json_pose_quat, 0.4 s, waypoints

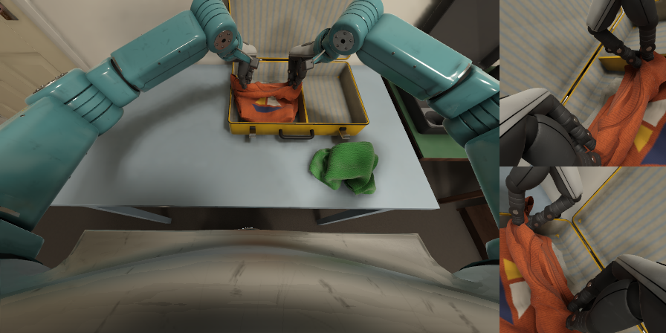R 620 -133 101, 1 0 -100, 91 41 0, 0, tips 15 37 126, 23 52 126, 4 52 126. L 623 16 101, 0 0 -100, -92 40 0, 1, tips 15 -31 124, 21 -47 124, 4 -46 125. Base. Head 1 66. Camera 164 1 472, 41 0 -91, 1 -100 0
{"right": {"position": [0.620, -0.133, 0.101], "rotation": [0.002, 0.542, 0.840, 0.002], "gripper": 0.000, "thumb": [0.015, 0.037, 0.126], "index": [0.023, 0.052, 0.126], "middle": [0.004, 0.052, 0.126]}, "left": {"position": [0.623, 0.016, 0.101], "rotation": [0.000, -0.548, 0.837, 0.001], "gripper": 0.001, "thumb": [0.015, -0.031, 0.124], "index": [0.021, -0.047, 0.124], "middle": [0.004, -0.046, 0.125]}, "base": [0.000, 0.000, 0.000], "head": [0.011, 1.151]}

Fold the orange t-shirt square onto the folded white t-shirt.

{"right": {"position": [0.612, -0.133, 0.105], "rotation": [0.002, 0.542, 0.840, 0.001], "thumb": [0.016, 0.053, 0.121], "index": [0.021, 0.042, 0.122], "middle": [0.004, 0.048, 0.124]}, "left": {"position": [0.615, 0.016, 0.105], "gripper": 0.000, "thumb": [0.016, -0.040, 0.121], "index": [0.020, -0.041, 0.122], "middle": [0.004, -0.043, 0.124]}}
